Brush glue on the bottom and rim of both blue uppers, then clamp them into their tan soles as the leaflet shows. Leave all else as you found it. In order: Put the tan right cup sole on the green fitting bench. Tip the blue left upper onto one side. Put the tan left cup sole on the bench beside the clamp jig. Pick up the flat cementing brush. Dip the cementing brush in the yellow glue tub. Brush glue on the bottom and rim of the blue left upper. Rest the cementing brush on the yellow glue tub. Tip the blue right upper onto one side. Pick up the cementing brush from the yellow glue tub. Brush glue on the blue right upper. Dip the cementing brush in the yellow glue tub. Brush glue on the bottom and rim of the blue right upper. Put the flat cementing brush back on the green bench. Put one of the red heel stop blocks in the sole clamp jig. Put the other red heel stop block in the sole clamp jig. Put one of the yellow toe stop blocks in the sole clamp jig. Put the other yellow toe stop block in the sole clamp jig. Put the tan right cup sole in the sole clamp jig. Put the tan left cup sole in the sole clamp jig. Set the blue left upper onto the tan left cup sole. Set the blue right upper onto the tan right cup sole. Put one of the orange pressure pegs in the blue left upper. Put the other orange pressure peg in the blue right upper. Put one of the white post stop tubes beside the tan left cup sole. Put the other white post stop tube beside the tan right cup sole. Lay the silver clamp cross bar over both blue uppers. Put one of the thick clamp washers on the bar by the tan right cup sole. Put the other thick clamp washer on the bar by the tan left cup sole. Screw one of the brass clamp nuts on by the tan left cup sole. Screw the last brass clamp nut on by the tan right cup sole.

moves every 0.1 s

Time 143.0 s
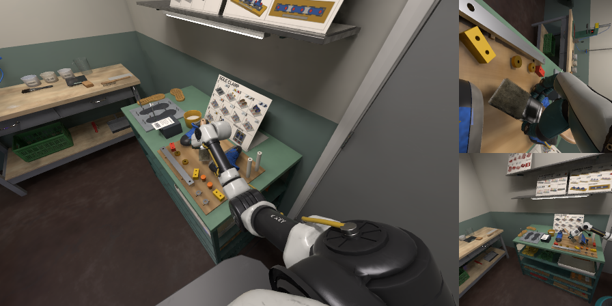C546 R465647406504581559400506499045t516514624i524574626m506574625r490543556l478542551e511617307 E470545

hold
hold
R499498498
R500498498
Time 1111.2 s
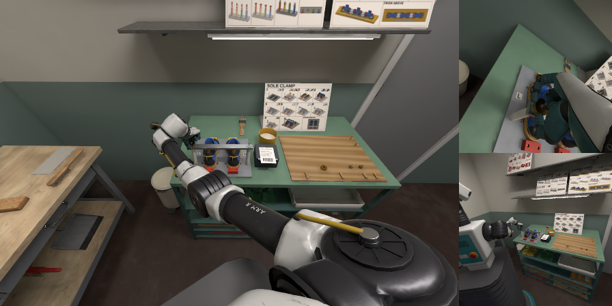C545 R449642404500600501518499598005t507531607i527557606m507545569r490542562l478541556e485597310 E470545

Rt506507497i498499499
Rt506506497i497500499
Rt507506496i496500499
Rt506505496i496500499
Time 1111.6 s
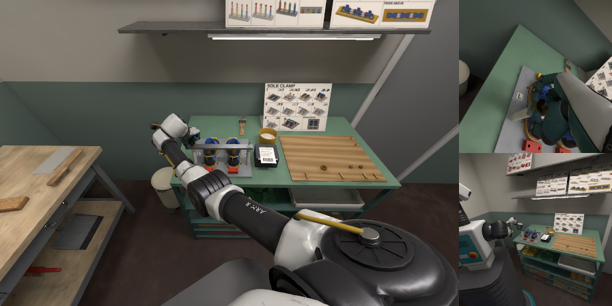C545 R449642404500600501518499598003t514533607i524558606m507545569r490542562l478541556e486597310 E470545

Rt505504497i496500500
Ri496500500
Rt503503498
Rt499493501i497508502
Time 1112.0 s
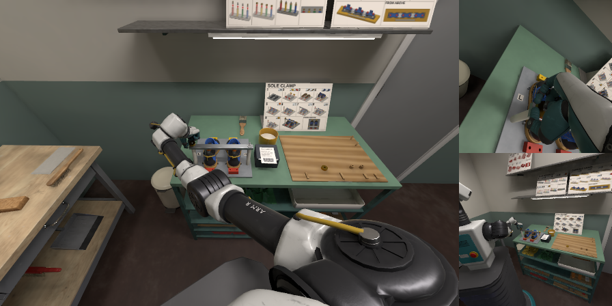C545 R449642404500600501518499598000t519537604i519559606m507545569r490542562l478541556e486597309 E470545

Rt499490502i498511502
Ri499511502
Rt495496501i503506501
Rt490499500i509500500
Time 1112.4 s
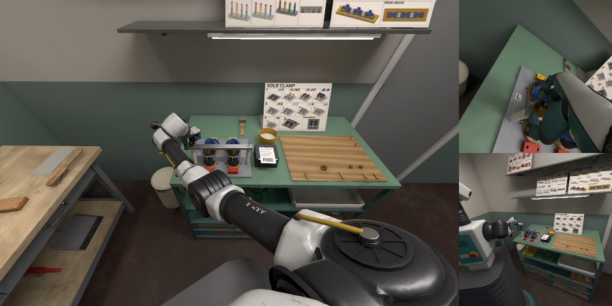C545 R450642404500600501518499598015t517527606i518570608m507545569r490542562l478541556e486597309 E470545

Rt486502500i512496500
Rt489503500i511495500
Rt495506500i504494500
Rt502509499i498492499
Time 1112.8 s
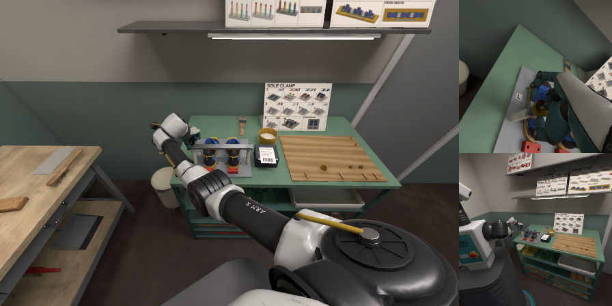C545 R449642404500600501518499598012t503528606i531565608m507545569r490542562l478541556e486597310 E470545

Rt506512497i494490497
Rt508510497
Ri497497498
Rt506507497
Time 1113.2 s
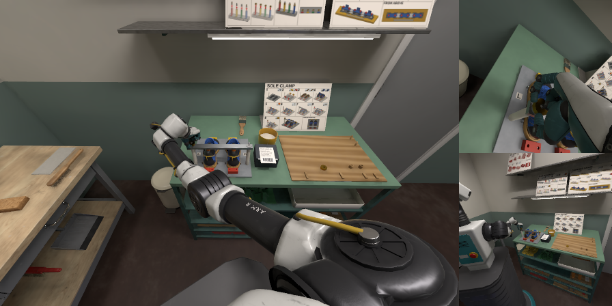C545 R449642404500600501518499598005t508531607i527558607m507545569r490542562l478541556e485597310 E470545

Rt505507497i497499499
Rt506506496i496499499
Rt507505496i495499499
Rt506504496i496499499
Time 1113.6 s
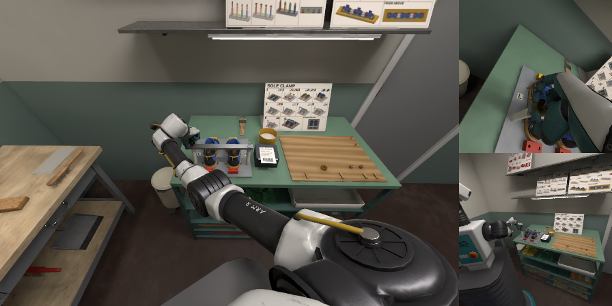C545 R449642404500600501518499598003t514534606i523559606m507545569r490542562l478541556e486597310 E470545

Rt504504497i496500499
Rt503503498
Rt500494502i497507502
Rt499491502i498510502
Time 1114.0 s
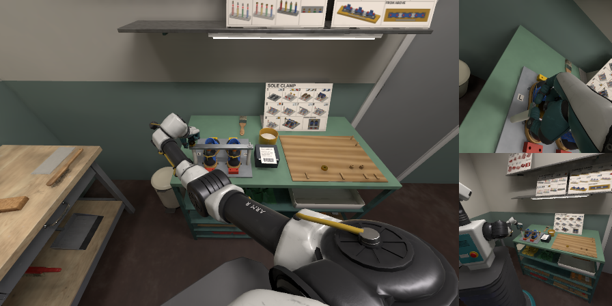C545 R449642404500600501518499598002t518535604i519560606m507545569r490542562l478541556e486597309 E470545

Rt499491501i499511502
Rt497495500i501507501
Rt493499500i507502500
Rt488501500i511497500
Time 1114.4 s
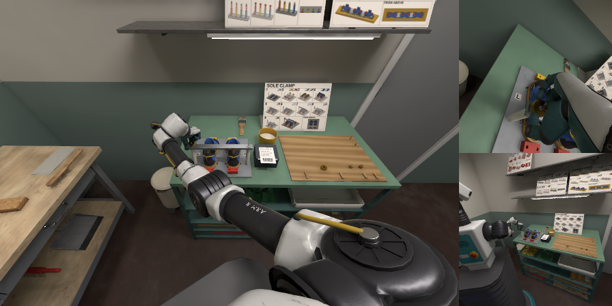C545 R450642404500600501518499598016t515527605i520570608m507545569r490542562l478541556e485597310 E470545

Rt487503500i512495500
Rt492505500i507494500
Rt499508499i501493499
Rt505511499i496491498
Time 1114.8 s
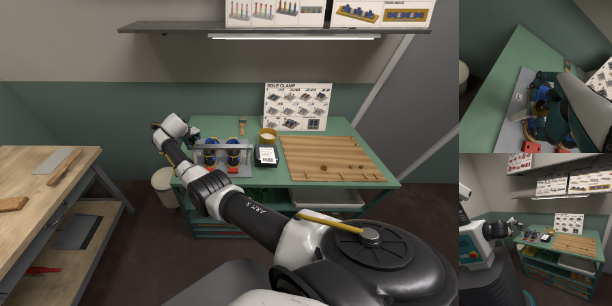C545 R450642404500600501518499598010t503529606i531563608m507545569r490542562l478541556e486597310 E470545

Rt506512497i494491497
Rt507509498i496495498
Ri497499499
Rt507507497i497499499
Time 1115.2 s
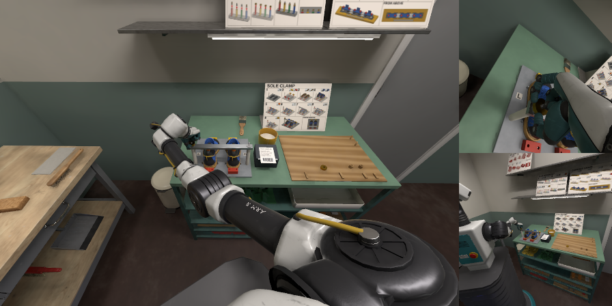C545 R449642404500600501518499598005t508532607i526557606m507545569r490542562l478541556e485597310 E470545

Rt506506496i497500499
Rt507506496i496500499
Rt505504496i496500499
Rt504504497i496500500
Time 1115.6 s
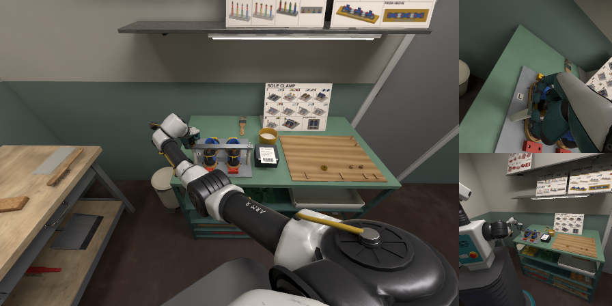C545 R449642404500600501518499598003t515534606i522559606m507545569r490542562l478541556e486597310 E470545

Rt504503497i497500500
hold
Rt500492502i498509502
Rt499490502i498512502
